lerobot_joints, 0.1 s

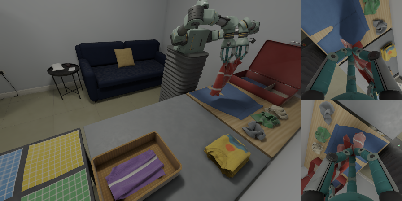R joints 126 27 -105 112 -107 93 54, 485 -85 1201, 34 1 -94, -94 -2 -34, 2, tips 0 -6 148, 7 8 148, -9 6 148. L joints 113 30 -88 114 -123 113 48, 482 105 1201, 34 0 -94, 94 2 34, 0, tips 0 10 148, 4 -5 147, -6 -5 148. Torso joints 436. Base. Camera 971 -1062 1492, -65 45 -61, 51 85 8
{"right_j1.pos": 125.6, "right_j2.pos": 26.6, "right_j3.pos": -104.8, "right_j4.pos": 112.1, "right_j5.pos": -107.2, "right_j6.pos": 92.6, "right_j7.pos": 53.9, "right_grip.pos": 1, "right_thumb_x.pos": 0.0, "right_thumb_y.pos": -5.7, "right_thumb_z.pos": 147.6, "right_index_x.pos": 7.5, "right_index_y.pos": 7.5, "right_index_z.pos": 148.3, "right_middle_x.pos": -8.6, "right_middle_y.pos": 6.4, "right_middle_z.pos": 148.0, "left_j1.pos": 113.4, "left_j2.pos": 30.4, "left_j3.pos": -88.3, "left_j4.pos": 113.9, "left_j5.pos": -123.0, "left_j6.pos": 112.7, "left_j7.pos": 47.5, "left_grip.pos": 0, "left_thumb_x.pos": 0.0, "left_thumb_y.pos": 10.2, "left_thumb_z.pos": 147.7, "left_index_x.pos": 3.9, "left_index_y.pos": -4.6, "left_index_z.pos": 147.2, "left_middle_x.pos": -5.6, "left_middle_y.pos": -5.0, "left_middle_z.pos": 148.1, "t1.pos": 436.5, "forward.pos": 0.0, "left.pos": 0.0, "turn_left.pos": 0.0}

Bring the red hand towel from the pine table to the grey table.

{"right_j1.pos": 125.6, "right_j2.pos": 26.6, "right_j3.pos": -104.8, "right_j4.pos": 112.1, "right_j5.pos": -107.2, "right_j6.pos": 92.6, "right_j7.pos": 53.9, "right_grip.pos": 34, "right_thumb_x.pos": 0.0, "right_thumb_y.pos": 27.5, "right_thumb_z.pos": 123.3, "right_index_x.pos": -30.6, "right_index_y.pos": -17.7, "right_index_z.pos": 109.8, "right_middle_x.pos": 28.6, "right_middle_y.pos": -16.5, "right_middle_z.pos": 111.4, "left_j1.pos": 113.4, "left_j2.pos": 30.4, "left_j3.pos": -88.3, "left_j4.pos": 113.9, "left_j5.pos": -123.0, "left_j6.pos": 112.7, "left_j7.pos": 47.6, "left_grip.pos": 33, "left_thumb_x.pos": 0.0, "left_thumb_y.pos": -23.1, "left_thumb_z.pos": 124.1, "left_index_x.pos": -30.1, "left_index_y.pos": 17.7, "left_index_z.pos": 111.0, "left_middle_x.pos": 31.9, "left_middle_y.pos": 18.4, "left_middle_z.pos": 109.4, "t1.pos": 436.5, "forward.pos": -0.7, "left.pos": -59.4, "turn_left.pos": 0.1}
